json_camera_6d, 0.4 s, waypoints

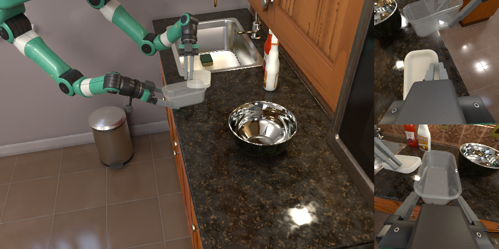R -52 -94 1385, 84 21 50, 29 60 -74, 77. L 6 -200 1525, -1 99 -11, -100 0 9, 11. Base. Camera 1864, -6 -76 -65
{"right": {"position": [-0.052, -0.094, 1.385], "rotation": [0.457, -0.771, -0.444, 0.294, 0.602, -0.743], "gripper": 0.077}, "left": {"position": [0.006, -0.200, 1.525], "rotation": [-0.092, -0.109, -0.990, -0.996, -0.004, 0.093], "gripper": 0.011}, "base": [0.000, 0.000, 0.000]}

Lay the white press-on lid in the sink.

{"right": {"position": [-0.051, -0.088, 1.390], "rotation": [0.454, -0.772, -0.445, 0.294, 0.601, -0.743], "gripper": 0.067}, "left": {"position": [0.061, -0.284, 1.650], "rotation": [0.025, -0.189, -0.982, -0.982, 0.178, -0.059], "gripper": 0.000}, "base": [0.000, 0.000, 0.000]}
